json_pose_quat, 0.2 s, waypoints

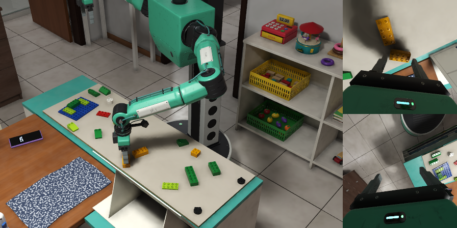R 403 -373 325, -1 0 -100, 0 100 0, 110. L 592 450 56, 0 1 -100, 41 91 1, 70. Base. Camera 1081 1679 1224, -40 -70 -59, -86 51 -1
{"right": {"position": [0.403, -0.373, 0.325], "rotation": [0.005, 0.000, -1.000, -0.001], "gripper": 0.110}, "left": {"position": [0.592, 0.450, 0.056], "rotation": [0.001, -0.208, -0.978, -0.004], "gripper": 0.070}, "base": [0.000, 0.000, 0.000]}

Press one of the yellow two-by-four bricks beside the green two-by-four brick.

{"left": {"position": [0.593, 0.450, 0.047]}}
